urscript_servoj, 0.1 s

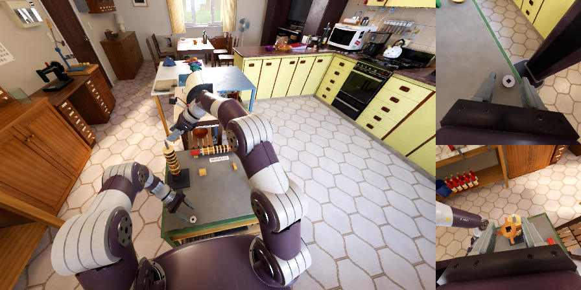R joints -15 28 16 62 -132 -62 -86, 550 90 409, 11 71 -70, 99 -15 0, 54. L joints 2 28 66 67 -139 -60 -162, 322 73 75, -42 -58 -69, -81 58 1, 52. Torso joints 715. Base. Camera 23 -15 834, 69 -14 -71, -19 -98 0
servoj([-0.2544, 0.4816, 0.2876, 1.0864, -2.3001, -1.0815, -1.5003]) # right
rq_move(110) # right
servoj([0.0406, 0.4830, 1.1491, 1.1658, -2.4262, -1.0410, -2.8216]) # left
rq_move(113) # left
set_torso([0.715])
set_base([0.000, 0.000, 0.0000])

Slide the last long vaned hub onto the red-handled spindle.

servoj([-0.2542, 0.4814, 0.2879, 1.0868, -2.2994, -1.0818, -1.5014]) # right
rq_move(125) # right
servoj([0.0061, 0.5201, 1.1595, 1.1444, -2.4398, -1.0244, -2.8589]) # left
set_base([0.000, 0.000, -0.0002])
